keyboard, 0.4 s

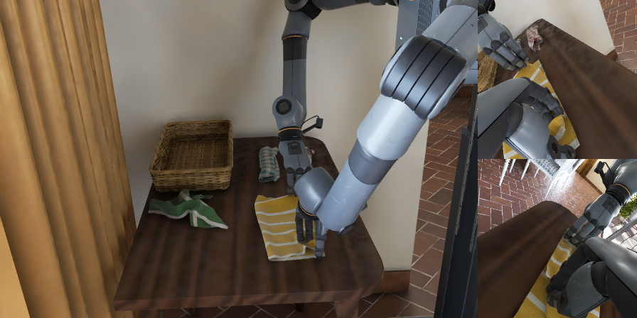R 141 598 1145, 0 100 0, 9 0 -100, 0, tips 16 36 122, 23 44 122, 6 48 125, -13 47 121. L 153 629 940, 1 100 -1, 0 -1 -100, 45, tips 17 -16 124, 26 -78 125, 6 -77 124, -15 -77 121. Base. Camera 648, -2 40 92, 100 4 0

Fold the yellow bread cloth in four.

L> s6 x1
